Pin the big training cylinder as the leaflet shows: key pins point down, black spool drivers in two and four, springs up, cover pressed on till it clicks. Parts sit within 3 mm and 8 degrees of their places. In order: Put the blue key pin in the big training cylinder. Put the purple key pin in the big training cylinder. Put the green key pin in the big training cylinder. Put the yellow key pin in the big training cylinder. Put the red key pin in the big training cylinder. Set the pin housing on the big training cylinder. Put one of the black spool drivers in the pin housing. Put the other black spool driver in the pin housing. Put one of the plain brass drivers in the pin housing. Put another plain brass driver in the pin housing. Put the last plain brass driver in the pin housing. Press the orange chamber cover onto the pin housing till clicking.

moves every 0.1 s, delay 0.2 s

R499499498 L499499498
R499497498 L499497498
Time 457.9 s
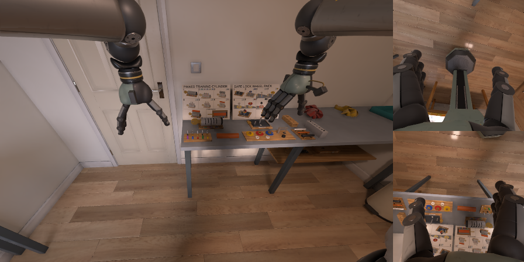C536 R585559362500600500402500479126t500425645i523574647m500574647r477574647e593490287 L454561346500600499598500521126t500576645i523426647m500426647r477426647e426488273 E488536

R499491499e498493503 L499492499e502494502
R499483499e499485503 L499485499e501486503
R499477498e498479503 L499478498e502480502
R499473498e494477502 L499473498e505478501
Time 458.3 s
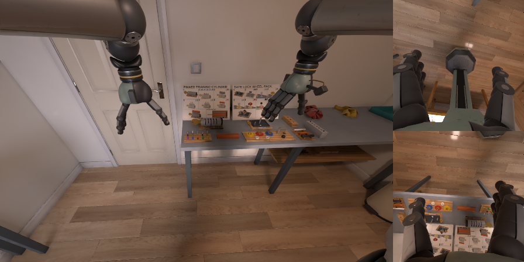C536 R585559362500600500402500479126t500425645i523574647m500574647r477574647e593490287 L454561346500600499598500521126t500576645i523426647m500426647r477426647e427488273 E488536

R499473498e495478503 L499474498e505479501
R499476498e496479503 L499477498e503480502
R499480499e498481503 L499480498e502481502
R499479499e498481503 L499479499e502481502
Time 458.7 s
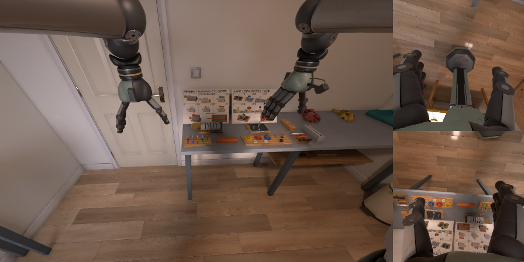C536 R585558362500600500402500479126t500425645i523574647m500574647r477574647e592489287 L454560346500600499598500520126t500576645i523426647m500426647r477426647e427487272 E488536

R499479498e498481503 L499480499e502481502
R499479498e498480502 L500480498e501481503
R499479498e499480503 L499480498e500481503
R499483498e502482503 L499483498e498482504
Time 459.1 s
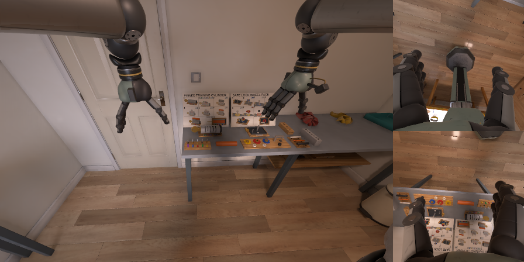C536 R585558362500600500402500479126t500425645i523574647m500574647r477574647e592489287 L454560346500600499598500521126t500576645i523426647m500426647r477426647e428487272 E488536

R499490498e502488503 L499490498e498488504
hold
hold
hold
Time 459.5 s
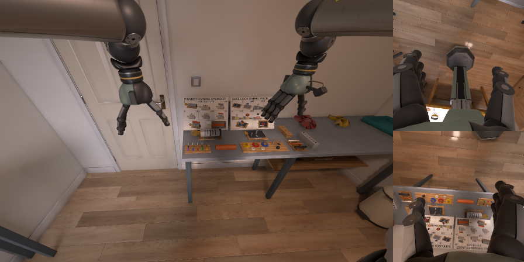C536 R585560362500600500402500479126t500425645i523574647m500574647r477574647e593490287 L454562346500600499598500521126t500576645i523426647m500426647r477426647e426488273 E488536

hold
hold
R499498498 B501499500
B505496501
B511491503
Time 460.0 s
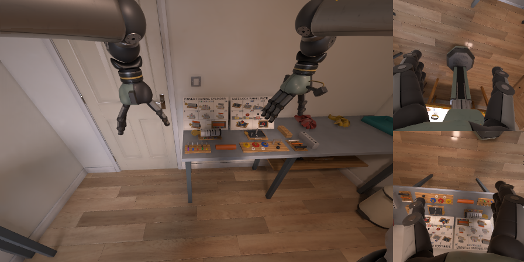C536 R585559362500600500402500479126t500425645i523574647m500574647r477574647e593490287 L454561345500600499598500521126t500576645i523426647m500426647r477426647e426488273 E488536

L500500501 B518486505
B524481506
B530477507
B535473508
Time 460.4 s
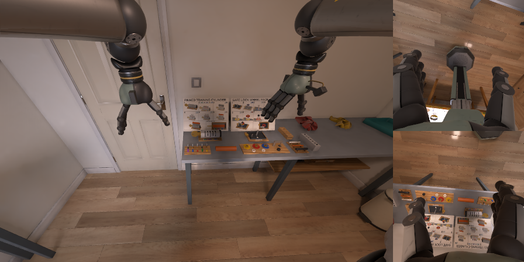C535 R585559363500600500402500479126t500425645i523574647m500574647r477574647e594490291 L454561346500600499598500521126t500576645i523426647m500426647r477426647e428488276 E488536

B539469509
B543466511
B547463512
B551461513
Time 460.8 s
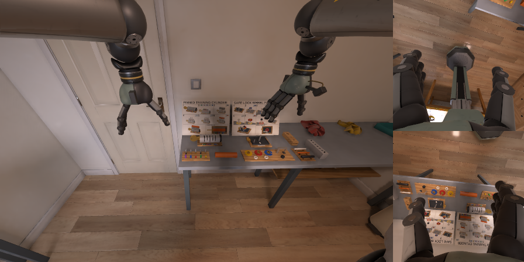C536 R585559363500600500402500479126t500425645i523574647m500574647r477574647e594490291 L454561346500600499598500521126t500576645i523426647m500426647r477426647e428488276 E488536

B552459513
B553458513
B555457513
B556458513
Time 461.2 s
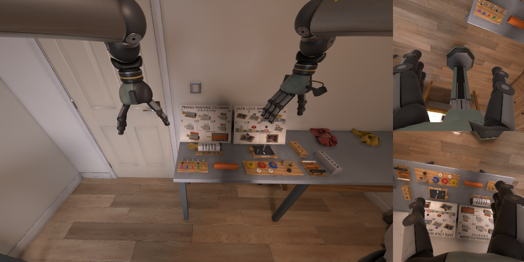C536 R585560363500600500402500479126t500425645i523574647m500574647r477574647e594490291 L454562346500600499598500521126t500576645i523426647m500426647r477426647e428488276 E488536

B554458513
B552459513
B551460513
B548463512
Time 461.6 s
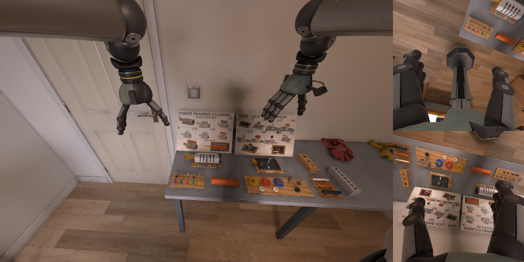C536 R585560362500600500402500479126t500425645i523574647m500574647r477574647e594490290 L454561345500600499598500521126t500576645i523426647m500426647r477426647e428488275 E488536

B544466511
B540469510
B536472509
B530476507
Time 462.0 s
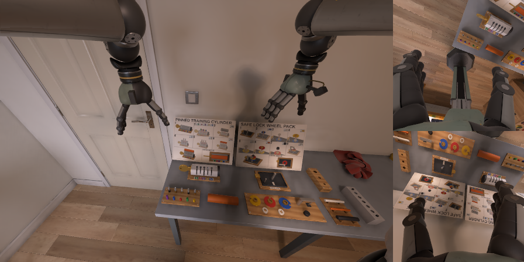C536 R584560362500600500402500479126t500425645i523574647m500574647r477574647e594490289 L454561345500600499598500520126t500576645i523426647m500426647r477426647e427488274 E488536

B524481506
B518486505
B512490503
B506495501
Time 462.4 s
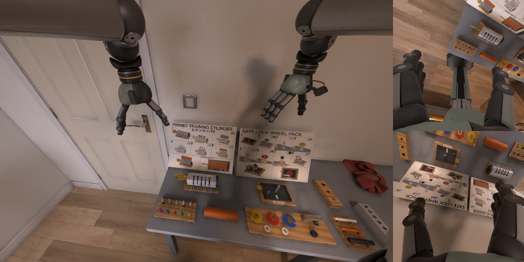C536 R584560362500600500402500479126t500425645i523574647m500574647r477574647e593490286 L454561345500600499598500520126t500576645i523426647m500426647r477426647e426488272 E488536

hold
hold
hold
hold
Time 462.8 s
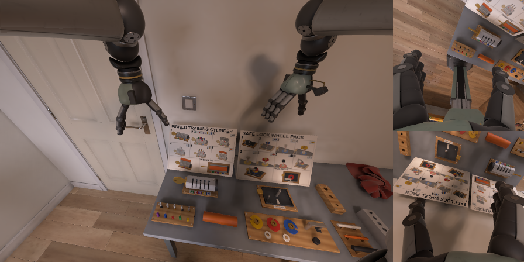C536 R584559362500600500402500479126t500425645i523574647m500574647r477574647e593490286 L454561345500600499598500521126t500576645i523426647m500426647r477426647e426488272 E488536

hold
hold
hold
hold
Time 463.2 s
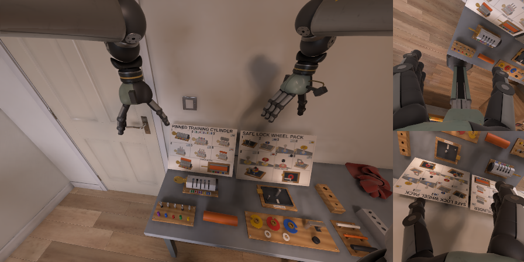C536 R585560362500600500402500479126t500425645i523574647m500574647r477574647e593490287 L454561346500600499598500521126t500576645i523426647m500426647r477426647e427488273 E488536

hold
R499499498 E490507
E464524
E433546
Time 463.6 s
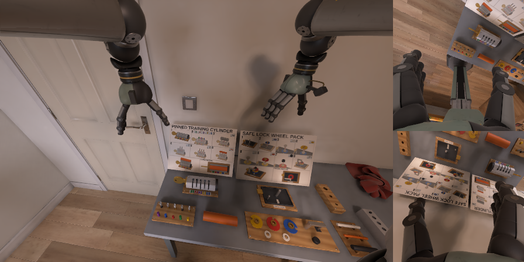C536 R584559362500600500402500478126t500425645i523574647m500574647r477574647e593490287 L454561345500600499598500521126t500576645i523426647m500426647r477426647e426488273 E488536

E408562
E403566
E420554
E451534
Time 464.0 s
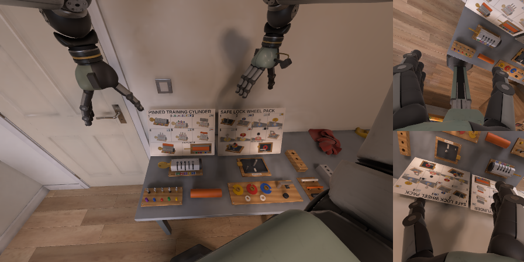C547 R543555384500600500413500452126t500425645i523574647m500574647r477574647e572486313 L422557330500600499588500548126t500576645i523426647m500426647r477426647e417484252 E472547

hold
hold
hold
hold
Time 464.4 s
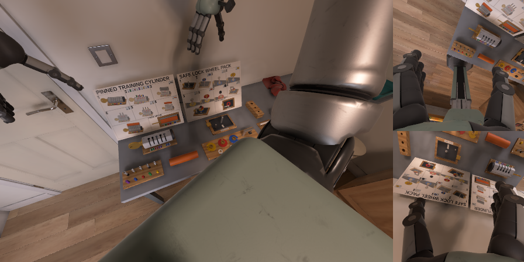C555 R508552392500600500425500433126t500425645i523574647m500574647r477574647e552483330 L402554313500600499575500566126t500576645i523426647m500426647r477426647e414481236 E459555

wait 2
Ri500501500r500501500
Ri500507497r500507497
Ri500516492r500516492
Ri500518490r500518490
Ri500519487r500519487
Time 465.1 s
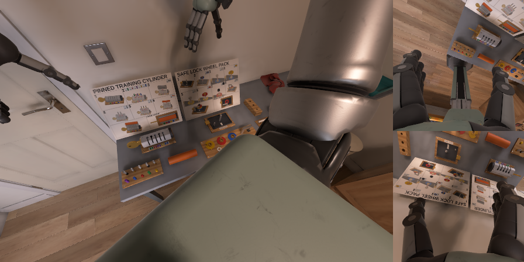C556 R507552392500600500426500433126t500425645i523581644m500574647r477581644e552483330 L402554312500600499575500566126t500576645i523426647m500426647r477426647e414481235 E459556

Ri500513491r500513491
Ri500510493r500510493
Ri500505496r500505496
hold
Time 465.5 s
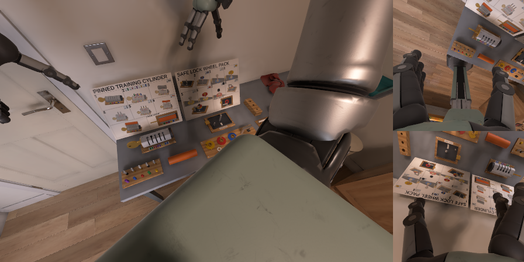C556 R507552392500600500426500433126t500424645i523602630m500574647r477602630e552483330 L402554312500600499575500566126t500576645i523426647m500426647r477426647e414481235 E459556

R501502496t500503500m500498500 L499500495
R506511492t500506500m500494500e510500498 L494502486
R512522486t500509500m500491500e520499494 L488503474
R517532479t500510500m500490500e531506496 L483505462
R520538475500499500500t500510500m500490500 L480506455
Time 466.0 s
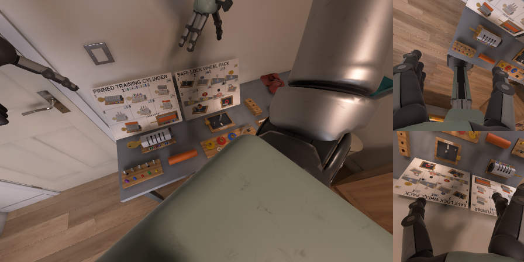C556 R509556390500600500426500433122t500429645i523602630m500569647r477602630e557483328 L400555309500600499575500566126t500576645i523426647m500426647r477426647e410480230 E459556

R522542474t500508499m500490499 L478507453
R522543475t500506499m500490499 L477507454
R521542477500499500500t500506500m500490500e530517500 L478507455
R522541477t500507500m500489500e526514497 L478508454
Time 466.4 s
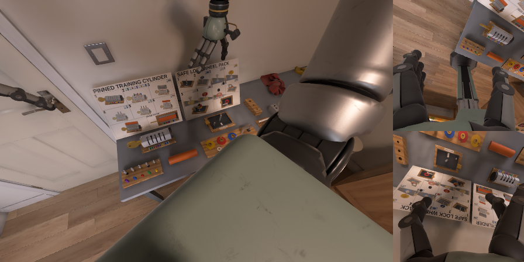C556 R518574381500600500426500432098t500440645i523601630m500556647r477602630e575491330 L391558291501600500575500566126t500576645i523426647m500426647r477426647e399481212 E459556

R522541475t500508500m500489500e527519499 L477507453
R522542474t500509500m500488500e527525501 L477507452
R522541475500499500500t500509500m500489500e525526501 L478507454
R522542476t500508500m500488500e524526500 L480507458
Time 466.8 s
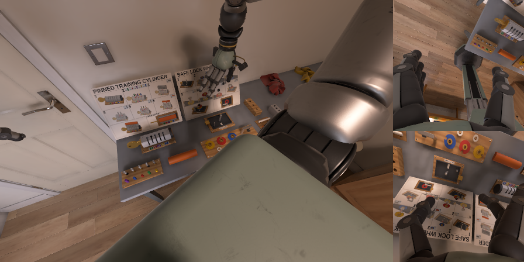C556 R527593371500600500427500432078t500447645i523602630m500543646r477602630e588500329 L381561271501600500575500566126t500576645i523426647m500426647r477426647e394484194 E459556

R522542476t500508500m500488500e521525499 L485505468
R522543476t500509500m500488500e519521497 L490503478
R522542476500499500500t500509500m500488500e518522496 L495501489
R521542475t500510500m500495500
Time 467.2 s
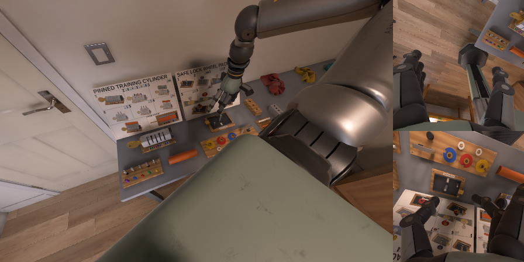C555 R537612361500600500427500431055t500456645i523602630m500529647r477602630e598511328 L373564255501600500575499566126t500576645i523426647m500426647r477426647e391488182 E459556

R517542474500499500500t500511500m500495500
R512542472t500512500
R502540468500499499500t500512499
R491536466t500504499m500497499
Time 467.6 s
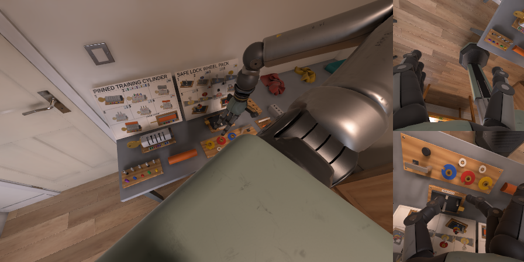C555 R545631350500600500428500430035t500467645i523601630m500520647r477601630e602518328 L372564254501600499575500566126t500576645i523426647m500426647r477426647e391488181 E459556

R477529466501499500500t500513496i500499500m500479492r500499500
R470519472501499500500t500502500i500501499m500500501r500501499
R476510482500499500500t500503501m500505502
R485502491t500501501m500510503
